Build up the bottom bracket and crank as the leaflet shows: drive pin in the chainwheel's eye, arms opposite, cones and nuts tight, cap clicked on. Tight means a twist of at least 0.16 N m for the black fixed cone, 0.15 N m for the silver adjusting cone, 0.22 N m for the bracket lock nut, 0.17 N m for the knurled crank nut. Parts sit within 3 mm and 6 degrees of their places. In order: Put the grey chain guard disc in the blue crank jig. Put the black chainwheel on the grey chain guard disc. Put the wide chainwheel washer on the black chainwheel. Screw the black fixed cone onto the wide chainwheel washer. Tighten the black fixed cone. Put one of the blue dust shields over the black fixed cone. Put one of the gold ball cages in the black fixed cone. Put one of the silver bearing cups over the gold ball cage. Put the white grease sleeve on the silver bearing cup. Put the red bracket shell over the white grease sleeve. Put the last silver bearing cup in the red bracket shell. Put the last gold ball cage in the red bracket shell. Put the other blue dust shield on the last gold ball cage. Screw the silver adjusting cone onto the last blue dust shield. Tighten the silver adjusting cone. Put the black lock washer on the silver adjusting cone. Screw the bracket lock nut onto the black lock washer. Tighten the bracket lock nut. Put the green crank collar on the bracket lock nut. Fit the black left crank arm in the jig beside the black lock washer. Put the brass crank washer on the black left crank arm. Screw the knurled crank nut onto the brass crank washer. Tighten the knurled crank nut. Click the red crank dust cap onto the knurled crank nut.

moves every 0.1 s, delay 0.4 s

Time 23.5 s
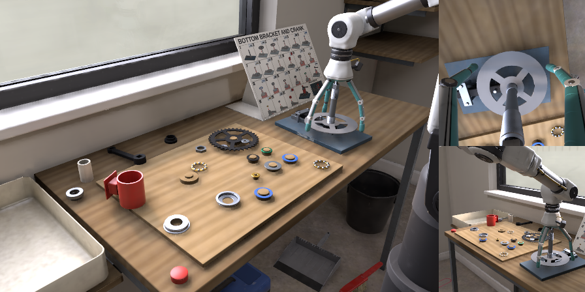C527 R591621524500600500498500400175t500405699i582548700m417549699e652505475

R500486499
R500480499
R500477498
R500481498
hold
R500493499
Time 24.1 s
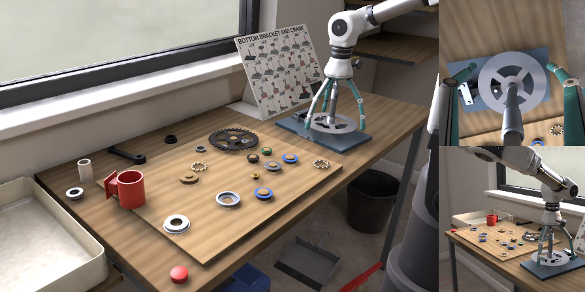C527 R591618525500600500498500400175t500404699i583548700m417548699e652504475

hold
hold
hold
R500487498t500503500i498499500m503498500
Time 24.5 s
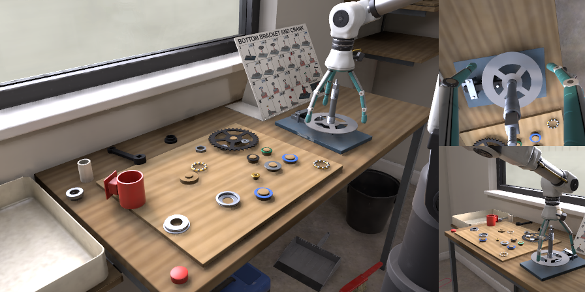C527 R591613525500600500498500400175t500404699i583548700m417548699e654501474

R500474498t500506500i496498500m505497500
R500455498i496498500
R500441498t500506501i493496502m507496502
R501431498t500501500i499499500m501500500
R498428498t500499500m499501500
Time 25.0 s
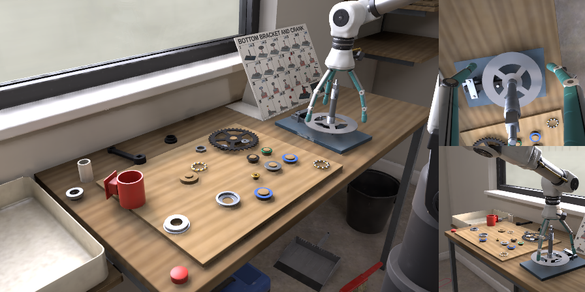C527 R591612525500600500498500400175t500405699i583548700m418548699e654501474

R487437494500501500500
R471450491500502500500
R453470486499506500500
R439487483499509500500e465532518
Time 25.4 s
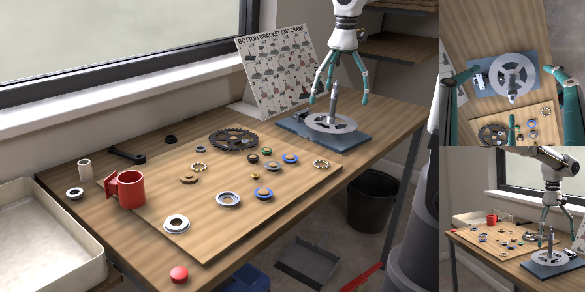C527 R591596525500600500498500400163t500412700i576544701m425544700e658493473

R431498481499512500500e456535520
R429502481500514500500
R430508480500515499500
R434518480500516499500
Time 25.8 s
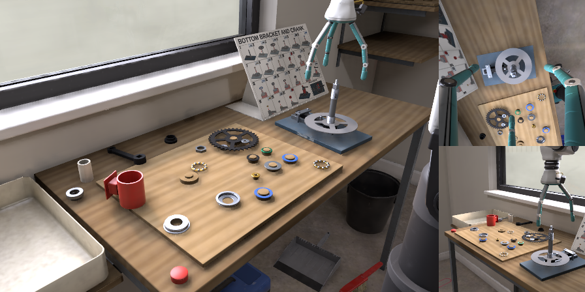C527 R583578523500600500496500400168t500409700i578545700m422546700e657492473

R439531482501517500500
R445541484501518500500
R449548485501517500500
R449549485500516500500
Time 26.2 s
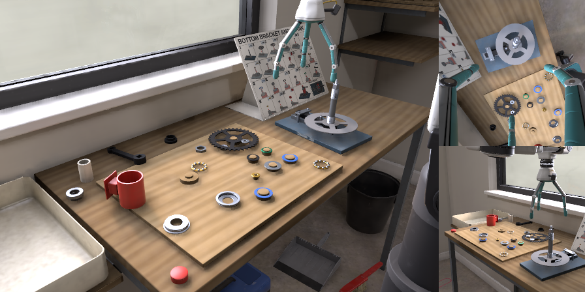C527 R560579517500600499481499402168t500409700i578545700m422546700e641504480

R446547484501515501500
R444542483501514501500
R446538483501511501500
R451535485501508500500
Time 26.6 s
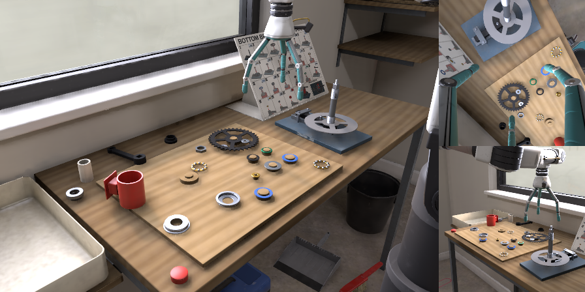C527 R541591513501600500462500408168t500409700i578545700m422546700e624515483

R465532489501505500500
R479528493
R492519496
hold
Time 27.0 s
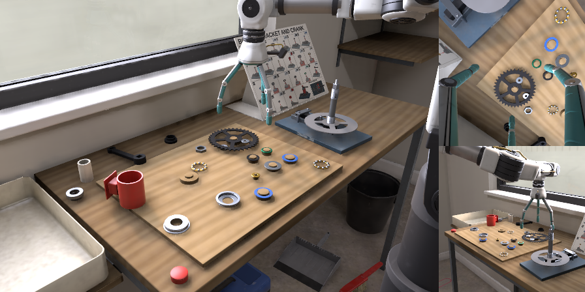C527 R523606508500600499448500415168t500409700i578545700m422546700e607525481

R500502498
hold
hold
R500505499
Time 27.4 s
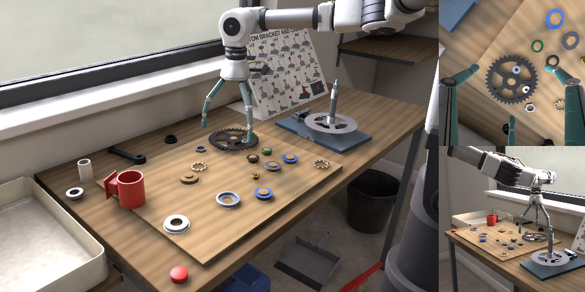C527 R513616506501600500444500417168t500409700i578545700m422546700e597530479

R500511499
R500516499
R500516499
R500515499
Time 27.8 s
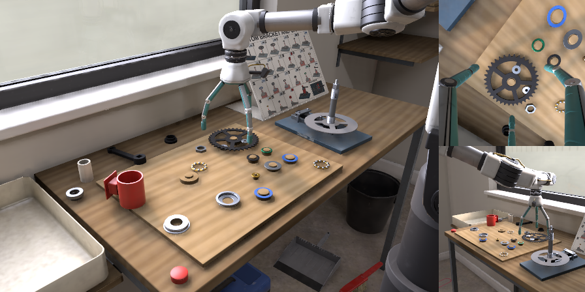C527 R513617506500600500444500417168t500409700i578545700m422546700e597530479

R500513499
hold
R500504498
hold
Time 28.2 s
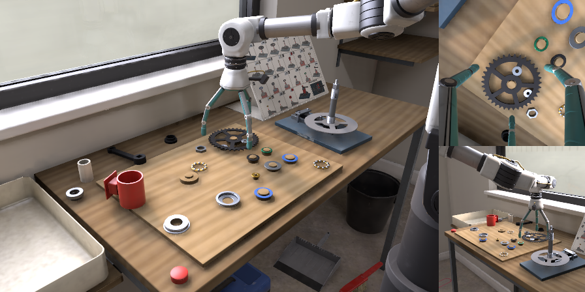C527 R513622506500600500444500417168t500409700i578545700m422546700e596532478

hold
hold
Rt500503500i498499500m502499500
Rt500505500i496498500m504498500
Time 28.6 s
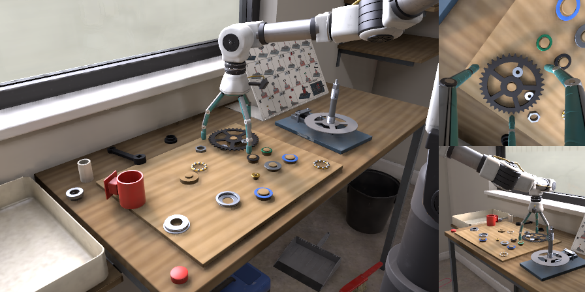C527 R513626506500600500444500417168t500409700i578545700m422546700e596533477

Rt500505500m503498500
Rt500505500i497498500m503498500
Rt500505500i497498500m503498500
Rt500505500i497498500m503498500
Rt500505500i497498500m503498500
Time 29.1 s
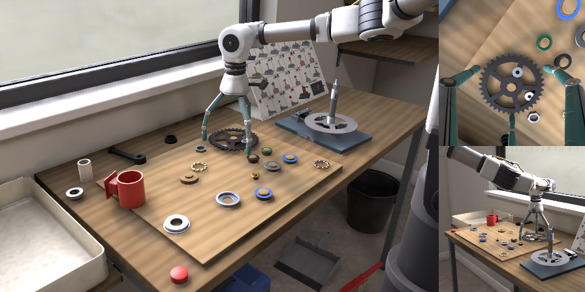C527 R513626506500600500444500417162t500413700i576544700m424544700e595533477

Rt500499500i497498500m503498500
Rt500499500i497498499m503498499
Ri497498500m499500500
Rt500502500i499500500m501499500
Rt500508501i492496502m509495502
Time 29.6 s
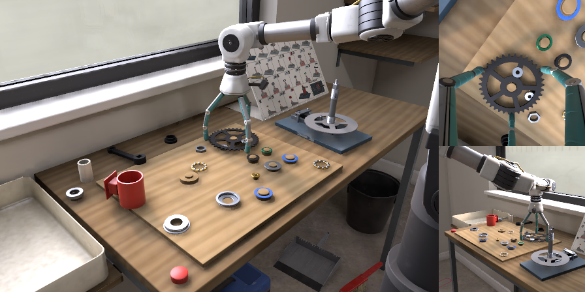C527 R513626506500600500444500417148t500420699i569540700m430541700e595533477

Rt500513502i484491503m517490503
Rt500516502i480488503m520488503
Rt500515502
Ri481489502m519489502
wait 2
R500494499
R500490499
R500481499
R502474499
R507465500500498500500
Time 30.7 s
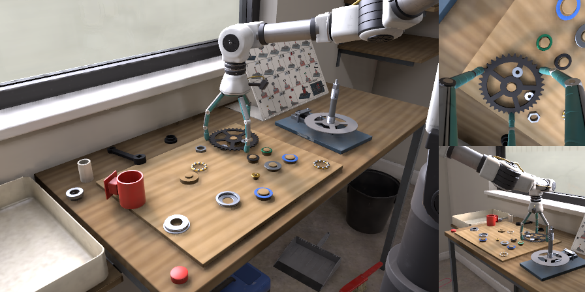C527 R513626506500600500444500417144t500422700i567539700m431539700e595533477

R513461502500495500500
R518462503500488500500i482489502m520490502
R522467504500482500500
R524472504500478500500
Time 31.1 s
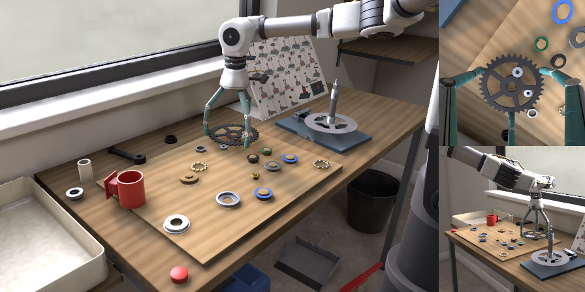C527 R513620506500600500444500417144t500422700i567539700m431539700e596532478

R523475504499476500500
R522477504499475500500
R521479504500475500500
R520480504500475500500
